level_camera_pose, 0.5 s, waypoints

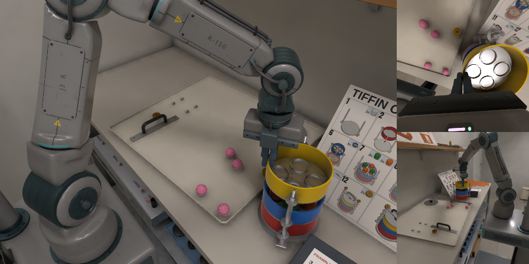R 132 489 472, 0 100 0, 92 0 -38, 3. Base. Camera 668, -3 64 77, 100 5 0
R533622368500600500592500462003 B500500500

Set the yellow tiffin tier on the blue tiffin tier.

R533629368501600500592499462000
